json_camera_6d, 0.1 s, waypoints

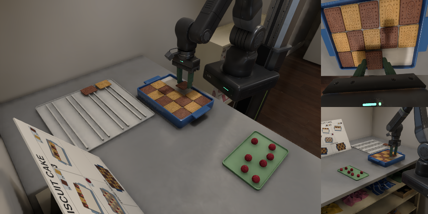R 103 -103 907, 1 81 59, -67 -43 61, 47. Base. Camera 1419, 4 -77 -64
{"arm": {"position": [0.103, -0.103, 0.907], "rotation": [-0.745, 0.399, -0.535, -0.667, -0.430, 0.608], "gripper": 0.047}, "base": [0.000, 0.000, 0.000]}

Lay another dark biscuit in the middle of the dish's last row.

{"arm": {"position": [0.107, -0.103, 0.909], "rotation": [-0.744, 0.403, -0.533, -0.668, -0.428, 0.609], "gripper": 0.043}, "base": [0.000, 0.000, 0.000]}
